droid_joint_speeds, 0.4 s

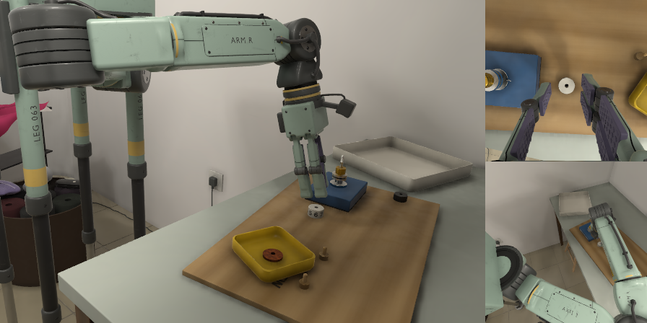R joints 55 99 -81 128 87 -84 -114, 663 73 73, 30 4 -95, 14 -99 0, 42. Torso joints 590. Base. Camera 917 -552 348, -52 78 -35, 82 57 7

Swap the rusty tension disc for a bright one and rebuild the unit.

[0.00, -0.04, -0.06, 0.02, -0.07, 0.02, 0.01, 0.65, 0.000, 0.000, 0.000, 0.000]
